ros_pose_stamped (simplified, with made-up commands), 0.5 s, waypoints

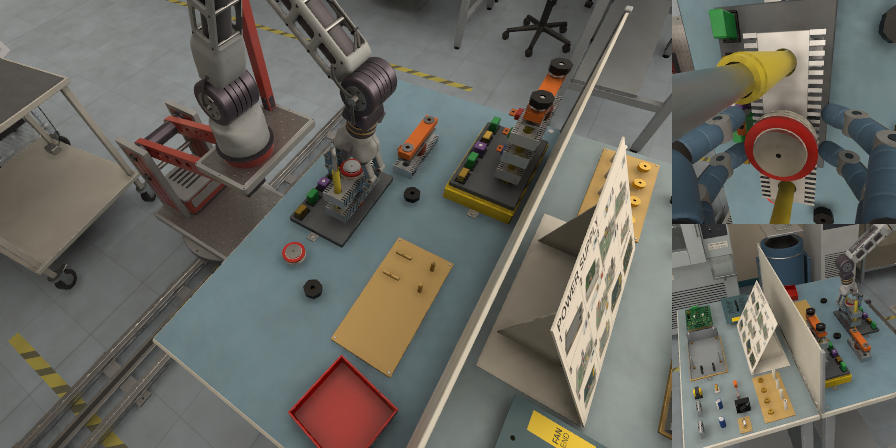R 714 -30 121, -19 0 -98, 98 -1 -19, 64, tips 18 -40 147, 18 40 147, -18 39 146, -18 -40 147. Camera 1057 -511 766, -37 44 -82, 83 56 -8
pose: {position: {x: 0.7140, y: -0.0299, z: 0.1214}, orientation: {x: -0.706, y: -0.701, z: 0.067, w: 0.069}}
gripper: {position: 0.0637}
thumb: {thumb_x: 0.0182, thumb_y: -0.0400, thumb_z: 0.1467}
index: {index_x: 0.0184, index_y: 0.0397, index_z: 0.1468}
middle: {middle_x: -0.0184, middle_y: 0.0392, middle_z: 0.1465}
ring: {ring_x: -0.0184, ring_y: -0.0396, ring_z: 0.1469}

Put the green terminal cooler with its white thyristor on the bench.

pose: {position: {x: 0.7141, y: -0.0299, z: 0.1144}, orientation: {x: -0.706, y: -0.702, z: 0.066, w: 0.068}}
gripper: {position: 0.0363}
thumb: {thumb_x: 0.0184, thumb_y: -0.0046, thumb_z: 0.1357}
index: {index_x: 0.0184, index_y: -0.0082, index_z: 0.1285}
middle: {middle_x: -0.0184, middle_y: -0.0072, middle_z: 0.1283}
ring: {ring_x: -0.0184, ring_y: 0.0083, ring_z: 0.1283}
